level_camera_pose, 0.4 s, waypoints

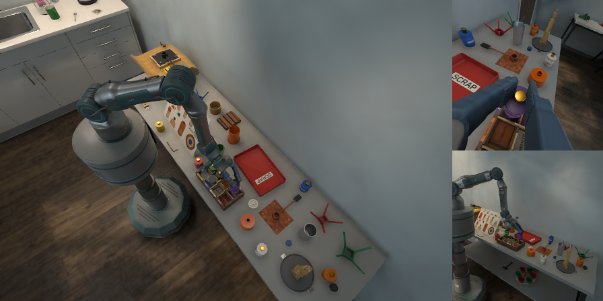R 66 1086 467, 57 61 -55, -69 0 -72, 19. Base. Camera 2090, 2 85 53, 100 -2 0
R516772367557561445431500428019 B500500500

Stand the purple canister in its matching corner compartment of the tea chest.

R516784367558560445431500428000
